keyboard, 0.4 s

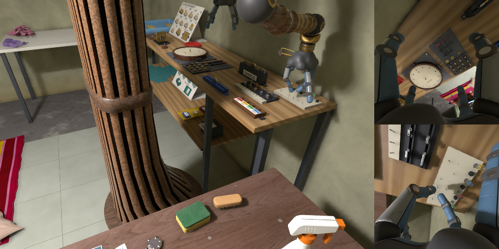R 506 479 1034, 0 100 1, 100 0 0, 12, tips 0 -15 179, 144 0 160, 0 16 179, -146 0 157. L 220 302 1588, 0 100 0, 50 0 -87, 195, tips 0 110 179, 110 0 179, 0 -110 179, -110 0 179. Base. Camera 1447, 0 55 84, 100 0 0

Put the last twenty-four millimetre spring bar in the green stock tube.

R> d1 f8
